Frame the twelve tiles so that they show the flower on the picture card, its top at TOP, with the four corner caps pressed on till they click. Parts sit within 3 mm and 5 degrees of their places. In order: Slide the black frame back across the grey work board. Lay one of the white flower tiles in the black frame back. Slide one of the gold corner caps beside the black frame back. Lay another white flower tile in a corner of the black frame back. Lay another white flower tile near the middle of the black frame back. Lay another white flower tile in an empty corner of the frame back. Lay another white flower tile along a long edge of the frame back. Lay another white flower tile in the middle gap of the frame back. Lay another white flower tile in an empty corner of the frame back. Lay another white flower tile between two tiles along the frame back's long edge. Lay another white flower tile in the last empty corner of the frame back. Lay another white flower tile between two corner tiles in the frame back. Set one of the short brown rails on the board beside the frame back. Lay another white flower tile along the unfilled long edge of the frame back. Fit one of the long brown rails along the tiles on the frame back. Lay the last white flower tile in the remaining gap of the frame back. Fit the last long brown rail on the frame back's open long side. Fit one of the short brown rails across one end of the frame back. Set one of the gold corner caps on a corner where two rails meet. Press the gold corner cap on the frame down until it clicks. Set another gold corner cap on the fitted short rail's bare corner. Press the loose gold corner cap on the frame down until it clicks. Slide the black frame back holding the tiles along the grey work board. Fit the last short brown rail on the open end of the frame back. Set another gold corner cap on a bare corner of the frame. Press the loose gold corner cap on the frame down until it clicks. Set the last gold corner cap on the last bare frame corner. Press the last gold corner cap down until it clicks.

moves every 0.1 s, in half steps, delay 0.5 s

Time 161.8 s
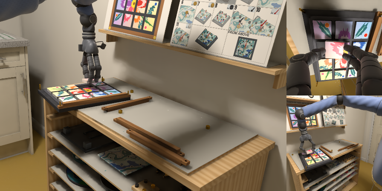C519 R440599599506599490555489417053t500462676i515537678m485537678e481473519

hold
hold
hold
hold
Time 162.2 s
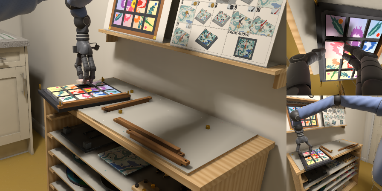C519 R437601602506599490557488419053t500462676i515537678m485537678e478475521

hold
hold
R499498499
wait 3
R496506499503500500500
R494516497504500498500
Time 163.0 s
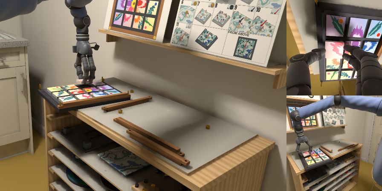C519 R437601602506599490557488419053t500462676i515537678m485537678e479475521

R497518497
R499514499
R499510499
R499508499t500509498i500493499m500493499
Rt500503500i500497500m500498500
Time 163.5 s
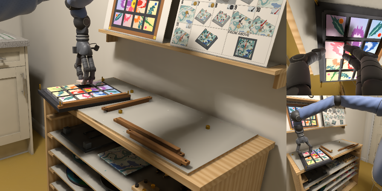C519 R437603602507599492557489419053t500462676i515537678m485537678e480476520

Rt500499500i500501500m500501500
R496498499t500498500i500502500m500502500
Rt500497500i500503500m500503500
hold
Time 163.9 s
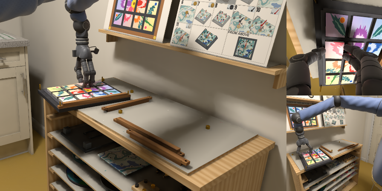C519 R437607602507599492557489419053t500462676i515537678m485537678e480478521

Rt500498500i500502500
Rt500498500i500502500
Rm500502500
Ri500502500m500501500
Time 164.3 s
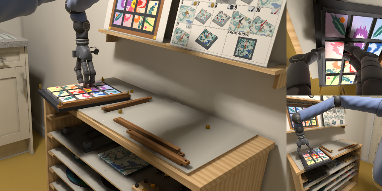C519 R437607601507599492557490419057t500460677i515539678m485540678e480478521

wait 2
R497470500500502500500
R501444496500504500500t500504500i500497500m500496500
R520450467500514503500t500512500i500488500m500488500e533470468
R543474434499524504500t500512500e554466449
R561492412496532504500t500512500i500488500m500488500e572476433
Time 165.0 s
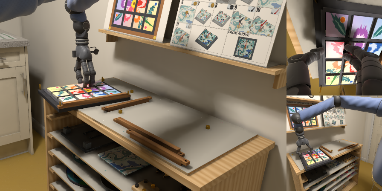C519 R437607602507599492557489419061t500458677i515541678m485541678e480478521

R568500402495536506500t500512500i500488500m500488500e587500423
R569504400495538506500t500511500i500488500m500488500e592516417
R569504400493538504500t500502499i500498499m500498499e587518414
R568504402493538504500t500506498i500495498m500495498e581520411
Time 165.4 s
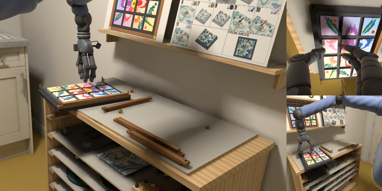C519 R442598594505600491548490413044t500467677i515533678m485533678e487470513

R568502402492538503500t500501500i500499500m500499500e577520407
R568502402490536505500t500506499i500495500m500495500e567520409
R567504401490536505500t500508498i500493499m500494499e561520406
R568504402489536503500t500500501i500498501m500499501e558516401
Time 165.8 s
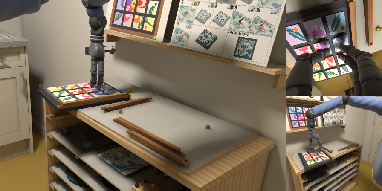C519 R457599573498599488523489403020t500478677i515522678m485521678e506470494

R569502400489536503500t500500501i500499500m500499500
R569502400487536502500t500496502i500502501m500502501
R568502402489536500500
R568502402489536500500e533516404
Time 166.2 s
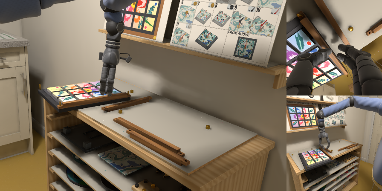C519 R473600550490598484495484401013t500483675i515518677m485518677e523474472

R569504400486536500500t500499500e530516402
R568502402486534500500e519502413
R567504403486534500500e510486419
R561502412486532500500e509494426
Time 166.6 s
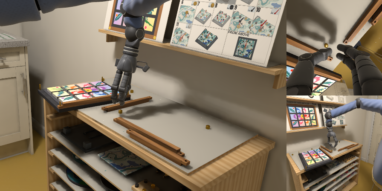C519 R489601528483597481468476408014t500482676i515518678m485517678e534478448

R553500421487528499500e508506436
R539500444490518499500e506508456
R524500465493512499500
R511498483
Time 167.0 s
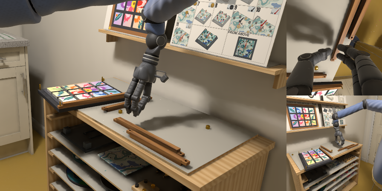C519 R504603506477595478445468423015t500481676i515518678m485518678e539478427

R501496493
R497496497499500499500
hold
hold
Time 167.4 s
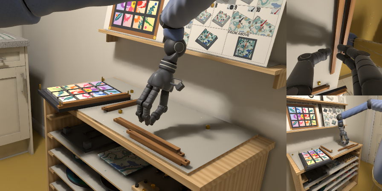C519 R514603493472593475433463435015t500481676i515518678m485518678e540479415

hold
hold
hold
hold
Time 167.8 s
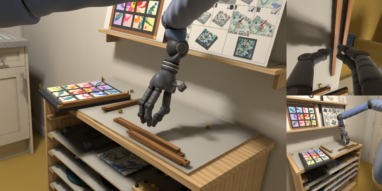C519 R514603492473593474433463436015t500481676i515518678m485518678e540479414

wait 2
R490508496500502500500
R486518492
R487522490
R491520492
R494514495
R494508497
R496504499
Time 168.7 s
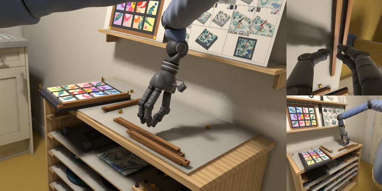C519 R513605491472593474432462437015t500481676i515518678m485518678e540480414

R496500499
hold
Rt500504500i500496500m500496500
Rt500505500
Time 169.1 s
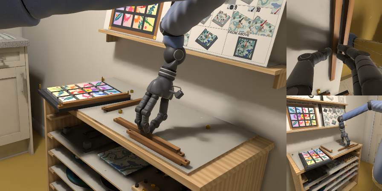C519 R512609490472593475432462437015t500481676i515518678m485518678e541483414

Ri500495500m500496500
Rt500501500i500499500m500499500
Rt500503498i500497499m500498499
Rt500505498m500497499
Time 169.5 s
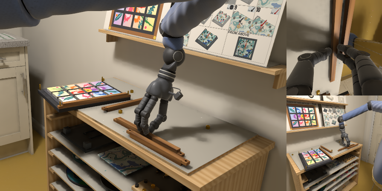C519 R512610490472593475432462437015t500481676i515518678m485518678e541483414

Ri500495499m500496499
Ri500496499m500496499
hold
Rt500503499
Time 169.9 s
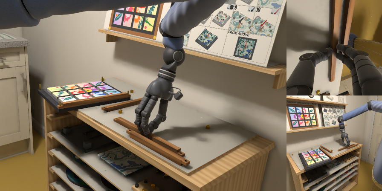C519 R512610490472593475432462437010t500484677i515516678m485516678e541483414

Rm500498499
R497498500
R497496500
hold
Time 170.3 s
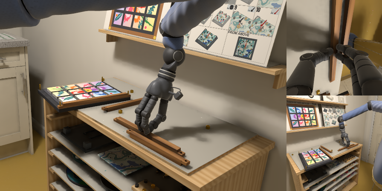C519 R512610490472593475432462437006t500486676i515515678m485514678e541483414

Rt500503499m500497499
R499496499
hold
Rt500504499i500497499
R496496499m500496499
Rt500505498i500496498m500495498
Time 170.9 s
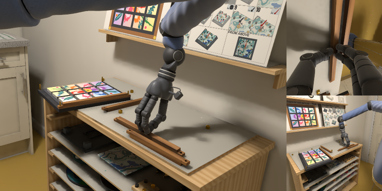C519 R512610490472593475432462437005t500486676i515514678m485514678e541483414

R497496500t500506498i500495498m500494498
R497490500t500507497i500494498m500493498
R496466502
R492442509500498500500t500508497i500493497m500492497
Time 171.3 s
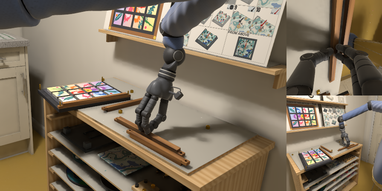C519 R512610490472593475432462437005t500487676i515514678m485514678e541483413

R474436530501490499500e491464527
R455446554503482497500e486460564
R438466577503474497500e483468597
R428488591504468496500e478480619
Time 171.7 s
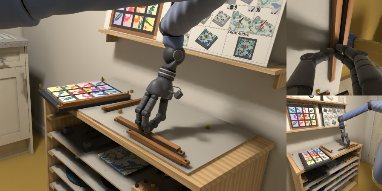C519 R512607490472593475432462437004t500488676i515514678m485514678e541482413

R422498597504466496500e471484630
R422498597504466498500e463484630
R422496597504466498500e456486629
R421496596503466497500e447488629
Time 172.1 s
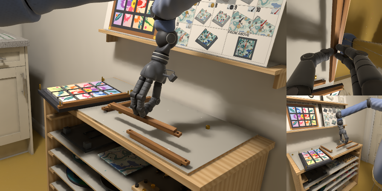C519 R503596501477594473440465428003t500488676i515514678m485514678e538473425

R421496596503466497500e439492629
R422496597501466499500e431492625
R422498597500466497500e423490622
R422498597500466497500e413492621
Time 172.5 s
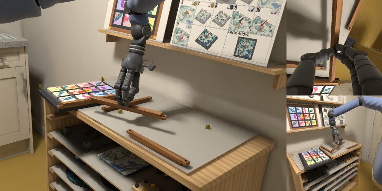C519 R487596523487595471461468414003t500488676i515514678m485514678e529469455

R423498596499466499500
R422498597499466499500
R422498597497466497500
R422496597496466499500
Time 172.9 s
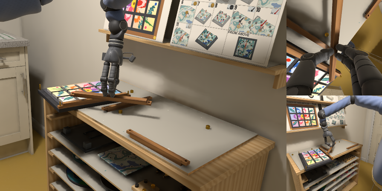C519 R470596545497595468485468406003t500488676i515514678m485514678e513466484

R426496593496466499500e375502594
R429498590496468499500e369504586
R429498587496470499500
R432498584494470497500
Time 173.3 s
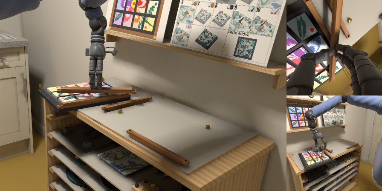C519 R453596567507594466509465407003t500488675i515514678m485514678e490465509

R434498581494472497500
R440500575494474500500
R447500565494476500500e371532546
R463500545497484497500e395520530
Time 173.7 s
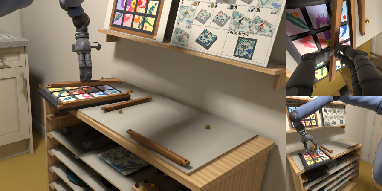C519 R438596587516592464531461413003t500488675i515514678m485514678e461466528

R481500523500492497500e438514516
R495498506
Rt500506497m500491496
hold
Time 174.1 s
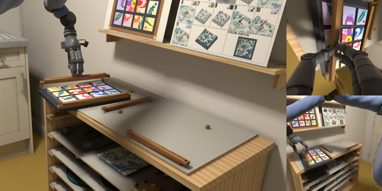C519 R425596604523590463548456424003t500488675i515514678m485514678e432471540

hold
hold
hold
R501498496
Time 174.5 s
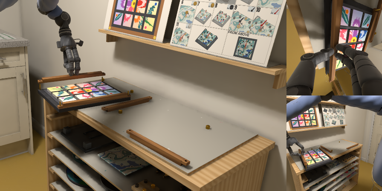C519 R422596607526589463550455426003t500488675i515514678m485514678e424472541

hold
R501498496
hold
hold
R501494496
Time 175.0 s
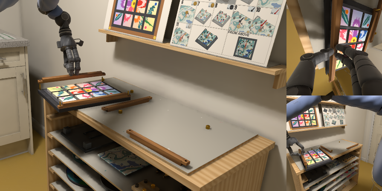C519 R422596607526589463550455426003t500488675i515514678m485513678e425472541

R512478487e497476494
R530464474e512452484
R558474450
R584494428499500501500
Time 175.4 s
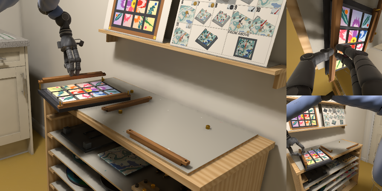C519 R422597607525589463550455426003t500488675i515514678m485513678e425472541

R598506419
R600510418
R597510418
R597510418e591482451
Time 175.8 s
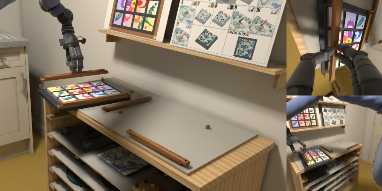C519 R430592601526589463550455426003t500488675i515514678m485513678e432462537

R595510420
R594510421
R590508425e585504448
R583508430e578508450
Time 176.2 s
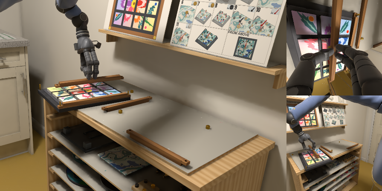C519 R452595583525589463550455426003t500488675i515514678m485513678e457457526

R584508428
R590508425
R593512422
R591518424e559506446
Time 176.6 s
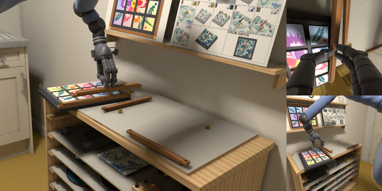C519 R473598566525589463550455426003t500488675i515514678m485513678e476454514

R569528441
R533538471e532538489
R510536490e521546504
R500520500t500506498i500494498m500491496e510532507
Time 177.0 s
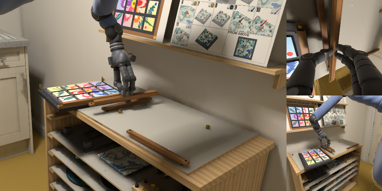C519 R494601549525589463550455426003t500488675i515514678m485513678e493453500

R496506499t500503499i500497499m500496498
Rt500499500i500501500m500501500
Rt500498500i500502500m500502500
R499500499t500497500i500503500m500503500
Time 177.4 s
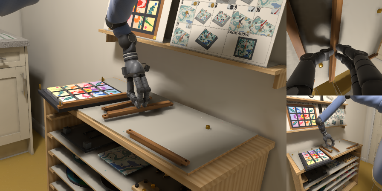C519 R504609541525589462550455426003t500488675i515514678m485513678e501458494

Rt500497500i500503500m500503500
hold
Ri500502500m500502500
hold
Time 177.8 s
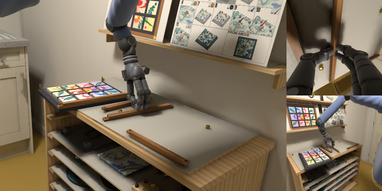C519 R504610541525589463550455426005t500487675i515515678m485514678e501459495

hold
Ri500501500
Ri500500501
R497496500i500499500
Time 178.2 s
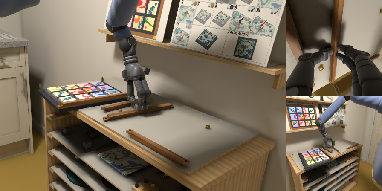C519 R504610541525589462550455426011t500484675i515517678m485517678e501459495

R496496502i500499500
hold
hold
R496494502
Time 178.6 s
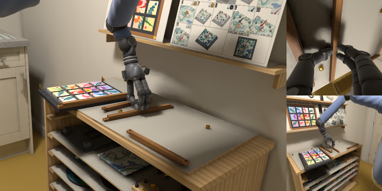C519 R504610541525589462550455426012t500484675i515518678m485518678e501459495

R492476509
R486456517t500499500
R482444522t500498501
R479442522t500497501
R485452519
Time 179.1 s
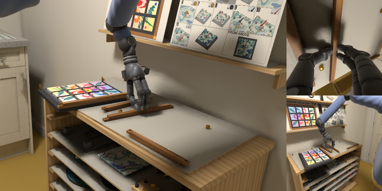C519 R504610541525589462550455426012t500484675i515518678m485518678e501459495

R489468512
R493480507
R496488504
R496494502
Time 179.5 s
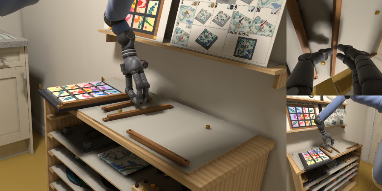C519 R501601545525589463550455426013t500483676i515518678m485518678e498453495

hold
hold
hold
Rt500496502i500504501m500504501
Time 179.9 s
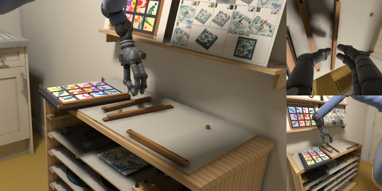C519 R500594548525589463550455426014t500481676i515518678m485518678e496451495

Rt500480507i500521506m500521506
Rt500458507i500541506m500547506
Rt500442502i500556503m500555502
Rt500446495i500553496m500552496
Rt500467493i500537493m500533493
Rt500483494m500518495
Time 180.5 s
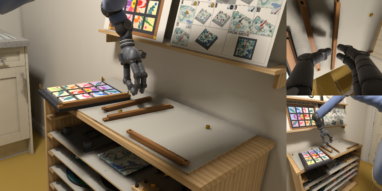C519 R500594548525589463550455426018t500479677i515519678m485519678e496451495

Rt500492497
hold
hold
R498496496503500503500t500510500i500492500m500492500
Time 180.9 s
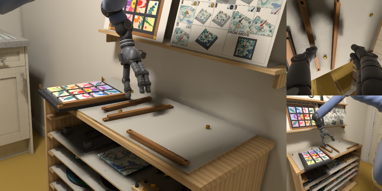C519 R500594548525589463550455426138t500418681i515579683m485579682e496451495

R501494493506500505500t500513501i500488500m500488500
R503494491507500504500t500512500i500489500
R501496493507500504500t500509499i500490499m500490499
R501496493509500505500t500507499i500490499m500490499e520498473
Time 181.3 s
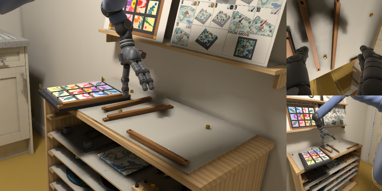C519 R500594548525589463550455426152t500407676i515590678m485590678e496451495

R503496491509500505500t500506500i500489500m500490500
R504496490510500507500t500506500i500488500m500489500e540510455
R505494489513500510500t500507500i500488500m500488500e558518436
R508496486514500511500t500508500i500488500m500489500e560524430
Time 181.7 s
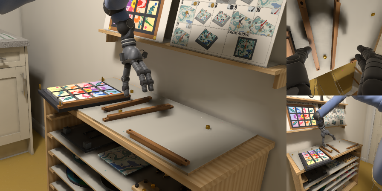C519 R500594547523591466552459425136t500420677i515578679m485578679e500450489

R507494487514500511500t500508500i500488500m500489500e557526430
R504496487516500509500t500508500i500488500m500488500e555530428
R504496487516502509500t500508500i500488497m500488499e550532429
R504504487513502510500t500509500i500488491m500488493e546538439
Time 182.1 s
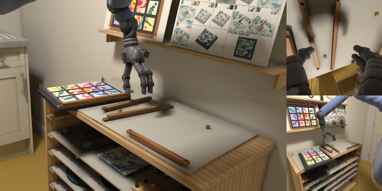C519 R501594545518595473554468422115t500428677i515565678m485566678e509450479

R504512490512500508500t500510500i500488486m500488487e542542446
R503518491510500507500t500510500i500488485m500488484e537548455
R503516491510500507500t500510498i500489490m500489488e535548454
R504516490510500507500t500512490i500490495m500490494e534544450
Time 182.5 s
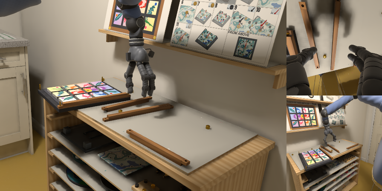C519 R503594543510598485556481419092t500437677i515551678m485552678e520455463

R504516490510500507500t500512486i500491499m500490498e530544454
R501518493507500504500t500511484i500494499m500494499e520536470
R499514499t500510490i500495500m500494500
R497514500t500508495i500496500m500495500
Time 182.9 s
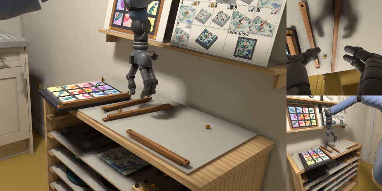C519 R504597541504600493556492418064t500448677i515534663m485536664e528464452

R497514500501500501500t500507499m500496500
R497514497t500506500
R498510496t500506500
R499506499t500503499i500499499
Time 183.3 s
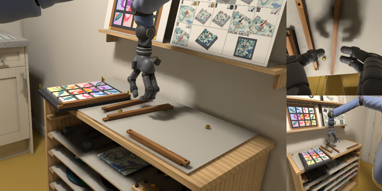C519 R505601539500600499556499417039t500464661i515525660m485526660e532470446

R497502500t500503499i500497499m500497499
Rt500500499i500499500m500499500
R497498500t500502499i500498499m500498499
Rt500502501i500502501m500501501
